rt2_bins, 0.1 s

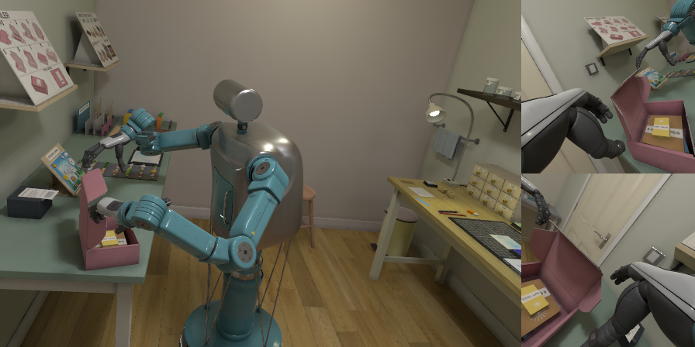R 560 -93 1026, 22 19 -96, 92 27 27, 96, tips 16 -23 117, 21 114 120, 4 113 122. L 585 250 996, 2 -53 -85, -70 60 -39, 46, tips 15 -16 124, 21 -77 125, 4 -78 125. Base. Camera 721 1292 1570, -46 -82 -34, -89 43 16

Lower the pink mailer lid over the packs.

0 135 127 126 134 127 141 0 128 129 129 128 125 129 128 126 128 132 127 128 129 127 126 134 128 128 128 128 128 128 128 128 128 128 128 128
